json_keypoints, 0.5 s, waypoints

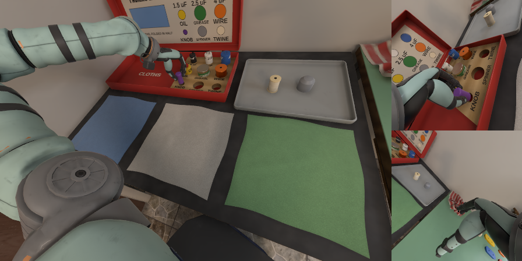R 477 -203 272, 0 0 -100, 96 29 0, 81, tips 13 -10 103, 18 89 104, 3 90 105. L 512 422 60, 0 0 -100, -97 23 0, 15, tips 13 -26 104, 18 -53 105, 3 -53 105. Base. Head 38 42. Camera 225 52 385, 33 46 -83, 58 -79 -20
{"right": {"points": [476.8, -202.7, 392.4, 428.8, -217.3, 272.3, 525.2, -188.5, 272.4], "thumb": [12.6, -10.3, 103.3], "index": [17.8, 89.0, 104.3], "middle": [3.4, 89.6, 105.3]}, "left": {"points": [512.1, 422.4, 179.8, 495.3, 426.4, 59.8, 529.1, 418.3, 59.8], "thumb": [12.6, -25.6, 104.5], "index": [18.1, -53.0, 105.1], "middle": [2.9, -52.7, 105.1]}, "base": [0.0, 0.0, 0.000], "head": [0.662, 0.734]}

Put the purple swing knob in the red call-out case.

{"right": {"points": [476.9, -203.1, 392.2, 428.8, -217.6, 272.2, 525.2, -188.7, 272.3]}, "left": {"points": [511.3, 421.9, 173.5, 501.7, 424.2, 53.5, 521.2, 419.5, 53.5], "thumb": [13.7, -40.2, 99.9], "index": [17.5, -44.2, 102.3], "middle": [3.3, -47.9, 103.2]}, "head": [0.664, 0.731]}
